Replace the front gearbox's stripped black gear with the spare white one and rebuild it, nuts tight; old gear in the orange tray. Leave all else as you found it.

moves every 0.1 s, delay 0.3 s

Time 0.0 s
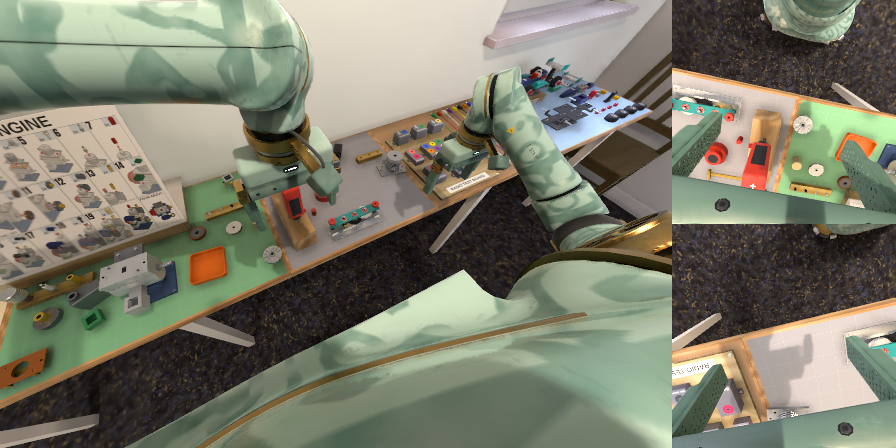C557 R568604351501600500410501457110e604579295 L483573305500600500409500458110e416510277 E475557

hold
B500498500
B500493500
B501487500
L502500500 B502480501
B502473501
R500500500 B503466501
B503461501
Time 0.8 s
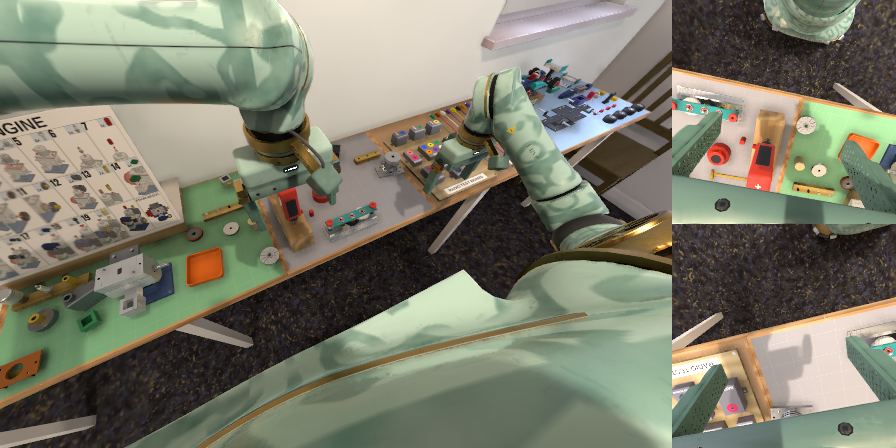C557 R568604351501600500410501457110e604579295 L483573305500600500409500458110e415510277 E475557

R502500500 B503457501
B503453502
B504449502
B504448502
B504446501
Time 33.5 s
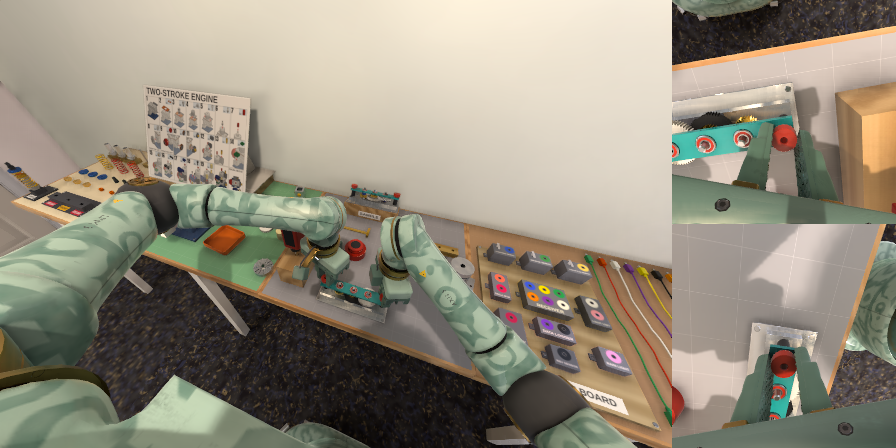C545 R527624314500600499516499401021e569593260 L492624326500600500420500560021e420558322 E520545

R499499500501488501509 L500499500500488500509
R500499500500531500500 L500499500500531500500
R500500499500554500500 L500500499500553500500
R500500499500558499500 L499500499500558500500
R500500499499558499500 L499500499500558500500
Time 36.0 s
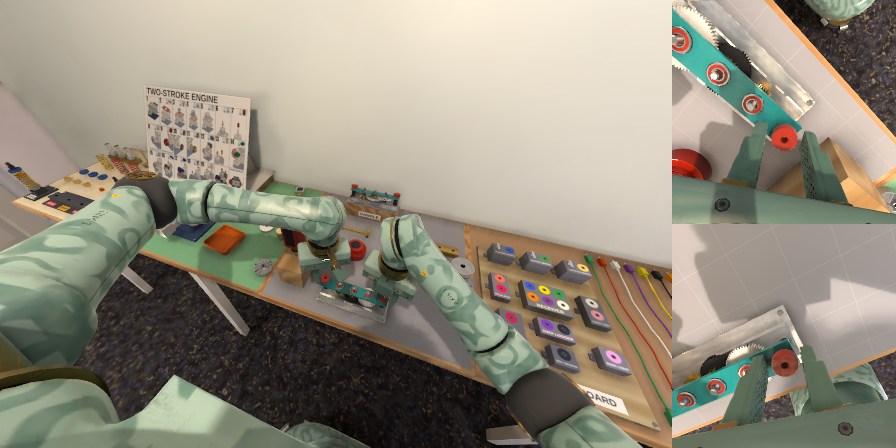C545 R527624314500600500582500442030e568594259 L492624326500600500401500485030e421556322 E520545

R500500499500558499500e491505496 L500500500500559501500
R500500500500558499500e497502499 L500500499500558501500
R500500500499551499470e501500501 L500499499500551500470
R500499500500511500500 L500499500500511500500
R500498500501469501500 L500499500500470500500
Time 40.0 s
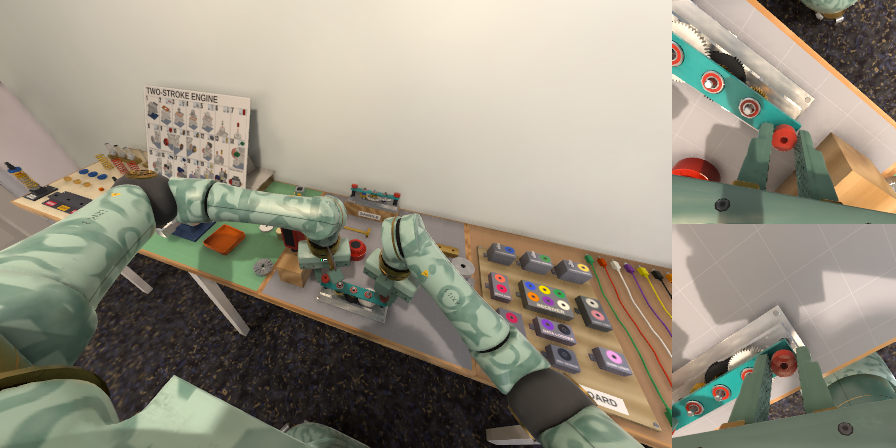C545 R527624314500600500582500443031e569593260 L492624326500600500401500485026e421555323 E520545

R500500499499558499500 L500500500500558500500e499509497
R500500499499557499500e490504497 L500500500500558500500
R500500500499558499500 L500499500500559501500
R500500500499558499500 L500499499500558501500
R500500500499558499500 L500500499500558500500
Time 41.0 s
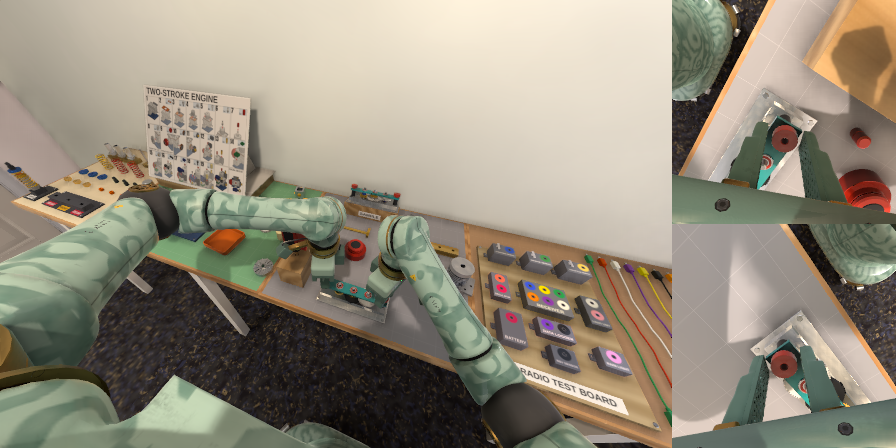C545 R527624314500600500424500435022e561598256 L492624326500600500510500600028e420561321 E520545

R500498500501442501500 L500499499500442500500
R500498499501442501500 L500498500500441500500
R500498499501443500500e506496503 L500498500500442499500
R500499500501442500500e501499501 L500498500501442499500
R499499500501442501500e499501500 L500499499500441500500
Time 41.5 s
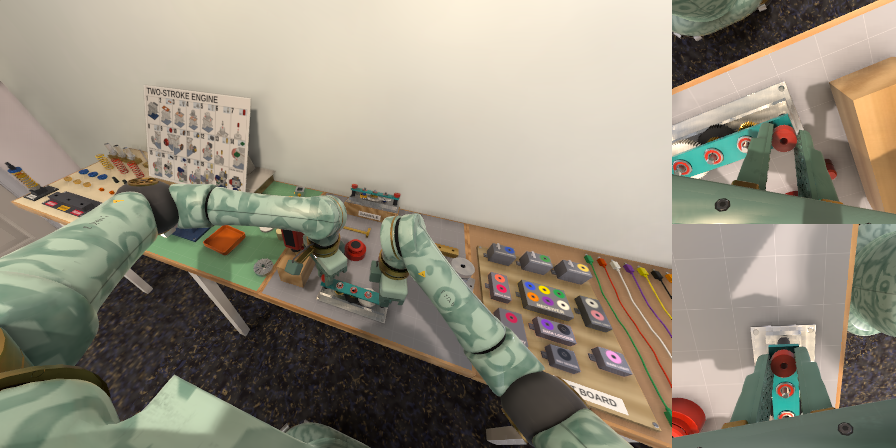C545 R527624314500600500496500400022e568594259 L492624326500600500435500576021e420558322 E520545

R500498500501446501500e500500501 L500499499500446500500
R500498499501465500500 L500499499500465500500
hold
R500500499500498500500
hold
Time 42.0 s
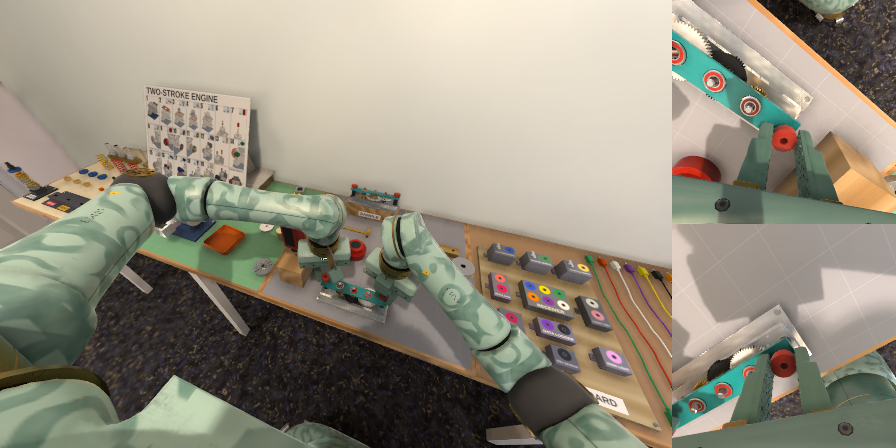C545 R527623314500600500583500444022e570593260 L492623326500600500401500483021e421554323 E520545

R500500500
R500498500 L500498500
R500492500 L500493500
R502487499500504500500 L498487499500502500500
R512485495499520500500 L487484493500511500500
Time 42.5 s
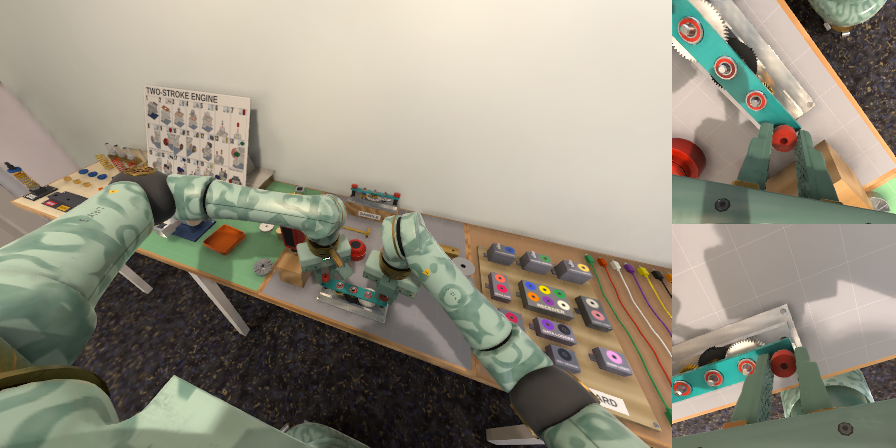C545 R527623314500600500589500455022e570592260 L492623326500600500404500472021e421554323 E520545

R523486491499538499500 L474487487500522500500
R531493488499548499500 L465501484500528500500
R534502487499551499500 L464517483500530501500
R531515488499550499500 L474534487499530501500
R526526490499550499500 L485542493499528501500
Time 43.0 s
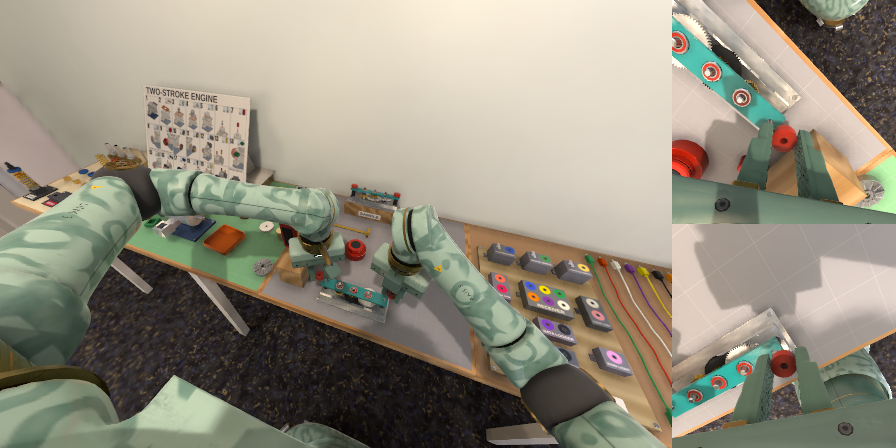C545 R531617312500600500574500432022e574591260 L487617324500600500401500487021e415551322 E520545

R516535493499550499500 L494535497500518500500
R508536496499547499500e468527473 L498521499
R503529497500530499500e471519480 L500512499
R501520499500511499500 L500508499
R500513500
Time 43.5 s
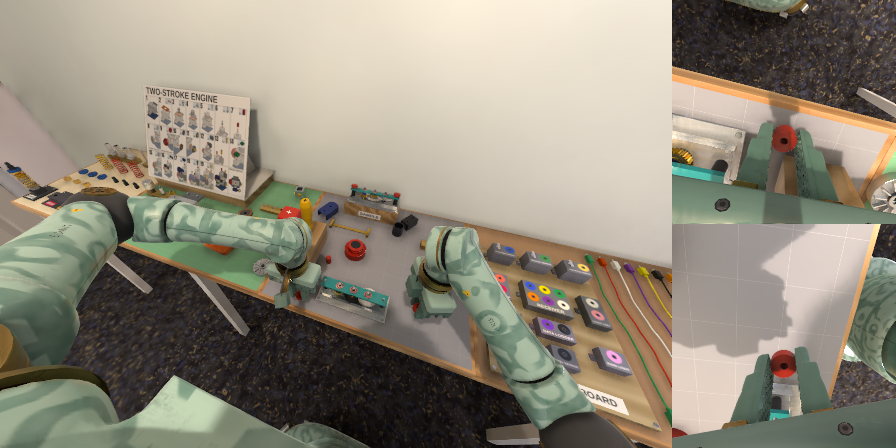C545 R545626307499600500492500400022e576600248 L475633318500600499406500534021e405559315 E520545

R499508500
R499504499
hold
hold
R500502499500500500510 L500502500500500500510
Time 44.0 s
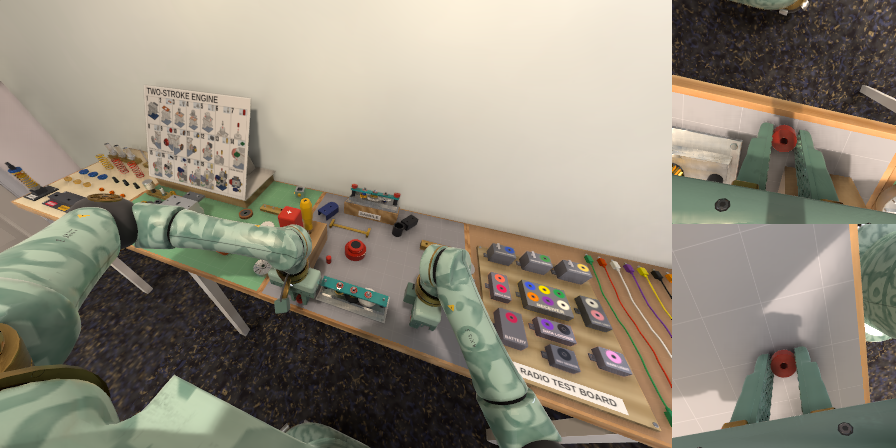C545 R546636307500600500465500406022e567606242 L475636319500600500406500535021e405561315 E520545

hold
R500502501
hold
R500497500 L500494500
R500488501 L500486500
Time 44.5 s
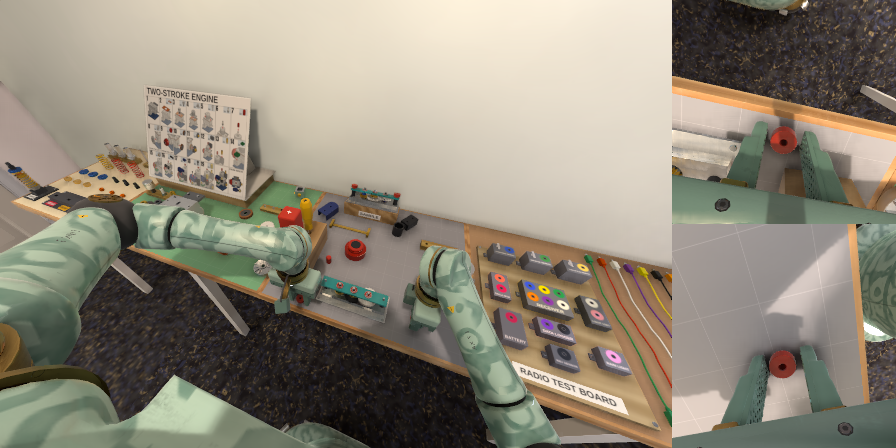C545 R546636307500600500465500406031e566606241 L475637319500600500406500535031e406561315 E520545

R496474503 L500472499500500500509
R490460505 L499458496
R480458507500499501524 L497457492
R468465511 L496469487
R456476515 L495483488
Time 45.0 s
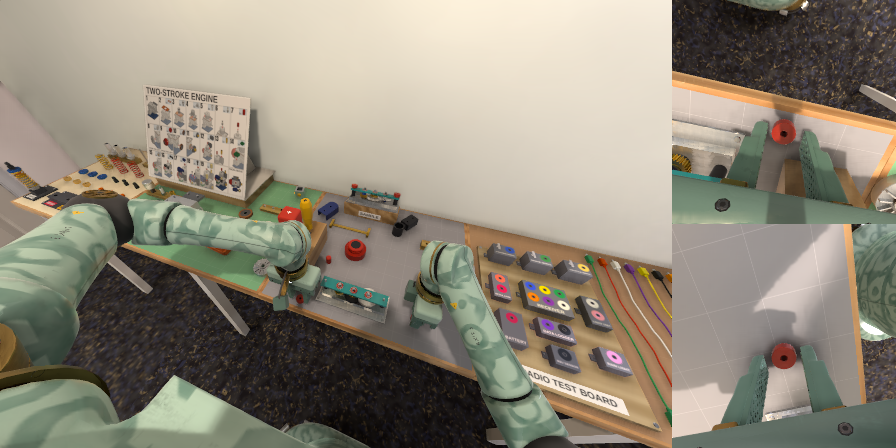C545 R545631307500600500465500406032e570604244 L475631318500600500406501535033e405558315 E520545

R450485518 L497493493
R450494517e458490521
R450498517e454492516
R457500514
R467500510
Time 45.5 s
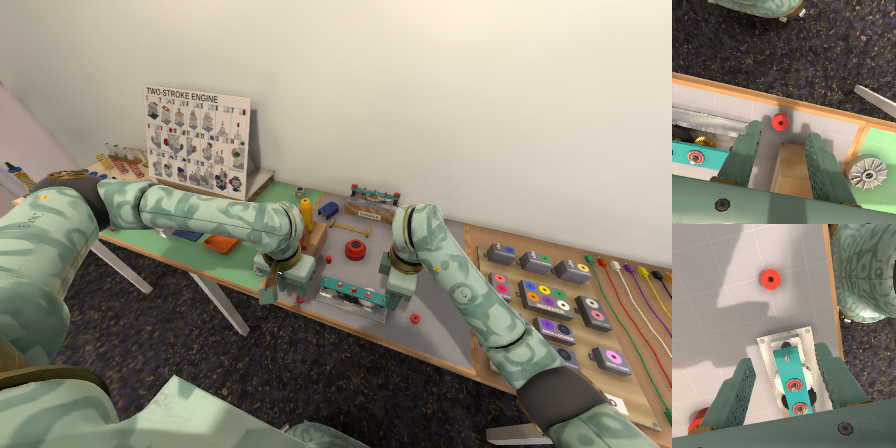C545 R528616313500600500466500406056e570591262 L474617314500600500406500535040e402551315 E520545

R481500506 L500499499
R492500503
hold
R500500499500500500500
hold
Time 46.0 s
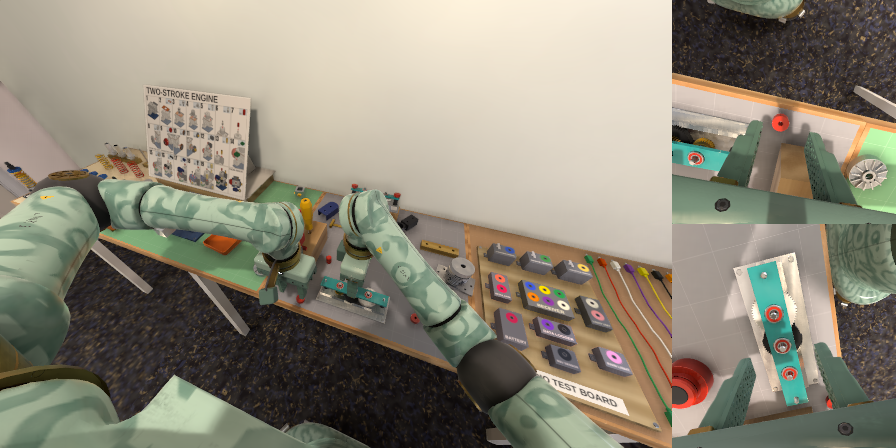C545 R509616320500600500466500406056e552587267 L474617314500600500406500535040e402551315 E520545

hold
R502506501
R503513501
R502522500
R500526499
R499522499
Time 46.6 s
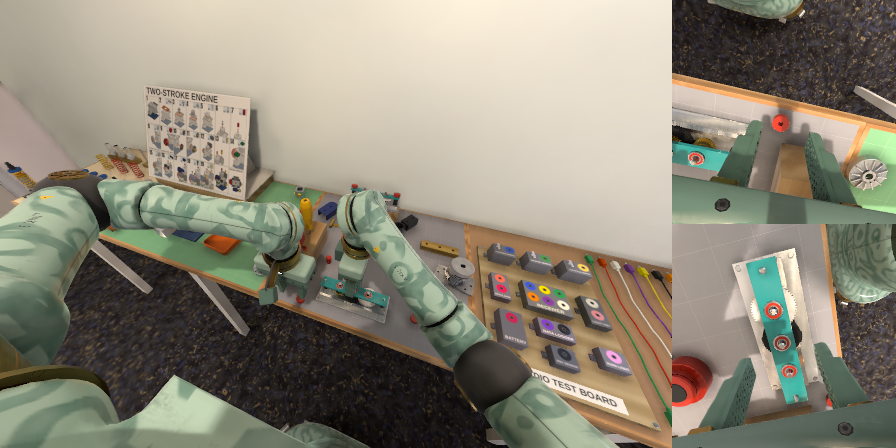C545 R509617320500600500466500406056e551588266 L474617314500600500406500535040e402551316 E520545

R500513500
R501506500
R500502499
hold
R500499500500500500460
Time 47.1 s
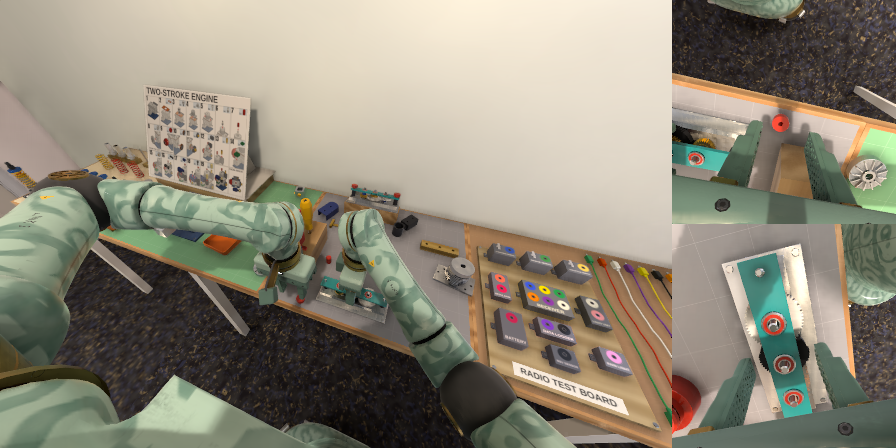C545 R510627321500600500466500406056e546593261 L474617314500600500406500535040e402551316 E520545

R500499500500500500460
R500499500500500500460
R500500500500500500472
hold
hold
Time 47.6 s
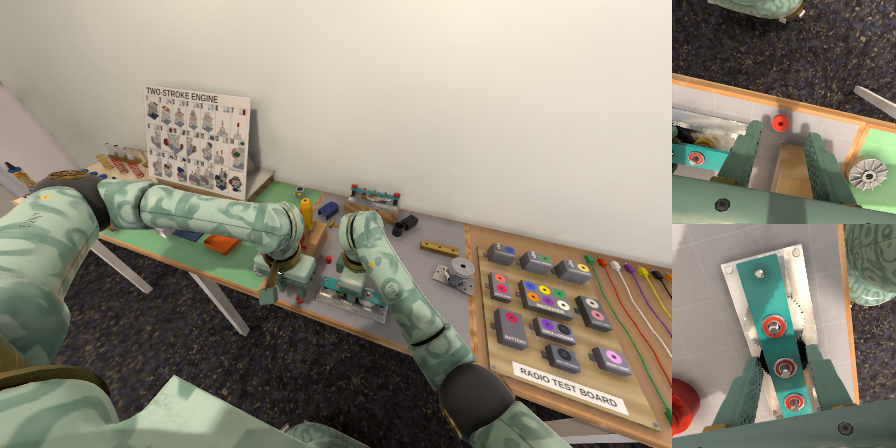C545 R509628320500600500466500406028e545593261 L474617314500600500406500535040e402551315 E520545

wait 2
R500496500
R500491500
R500488500e508494507
R500486500
R500479500
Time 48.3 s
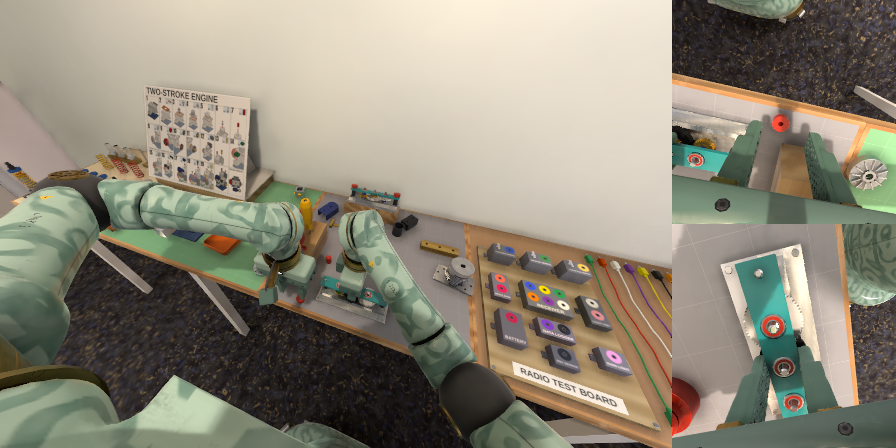C545 R509627321500600500466500406027e545593261 L474617314500600500406500535040e402551315 E520545

R500471500
R500471500
R500477500
R500487500
hold
